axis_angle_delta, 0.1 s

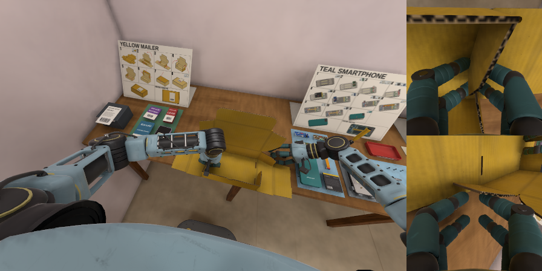R 489 -220 33, 4 76 -64, 3 64 76, 12, tips 19 -14 131, 19 14 131, -19 14 131, -19 -14 131. L 414 55 15, 15 8 -99, 4 100 8, 0, tips 19 3 129, 19 -12 128, -19 -5 127, -19 10 129. Base. Head 12 55. Camera 127 22 629, 56 11 -82, 21 -98 0

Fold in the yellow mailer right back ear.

right position: -4.1 3.4 -0.1; rotation: 0.70 0.63 0.33 0.3; gripper: 1.3; index: 0.0 0.0 0.0; middle: 0.0 0.1 -0.1; ring: 0.0 0.0 -0.1
left position: 0.1 0.0 -1.4; rotation: -0.02 -0.99 0.13 1.3; thumb: -0.1 -0.4 0.0; index: 0.0 0.8 -0.2; middle: 0.0 0.8 -0.3; ring: 0.0 -1.1 -0.5
base: 0.0 0.0 0.0
